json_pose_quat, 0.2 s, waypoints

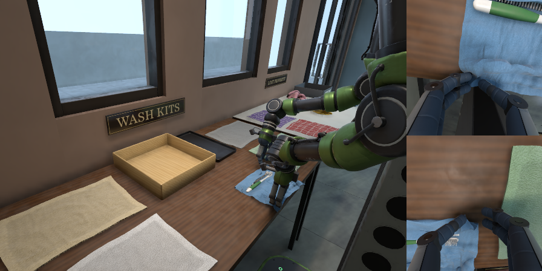R 344 -136 34, 0 -4 -100, 2 -100 4, 26, tips 0 -23 146, 12 21 147, -12 21 147. L 173 81 23, 0 0 -100, 2 -100 0, 12, tips 0 16 144, 12 -13 146, -12 -13 145. Base. Camera -16 749 546, 58 -71 -41, -76 -64 4
{"right": {"position": [0.344, -0.136, 0.034], "rotation": [0.018, 1.000, 0.010, 0.002], "gripper": 0.026, "thumb": [0.000, -0.023, 0.146], "index": [0.012, 0.021, 0.147], "middle": [-0.012, 0.021, 0.147]}, "left": {"position": [0.173, 0.081, 0.023], "rotation": [0.002, -1.000, -0.008, -0.001], "gripper": 0.012, "thumb": [0.000, 0.016, 0.144], "index": [0.012, -0.013, 0.146], "middle": [-0.012, -0.013, 0.145]}, "base": [0.000, 0.000, 0.000]}

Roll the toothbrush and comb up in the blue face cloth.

{"right": {"position": [0.340, -0.136, 0.030], "gripper": 0.027}, "left": {"position": [0.172, 0.081, 0.025], "gripper": 0.027, "thumb": [0.000, 0.023, 0.146], "index": [0.012, -0.022, 0.147], "middle": [-0.012, -0.021, 0.147]}}
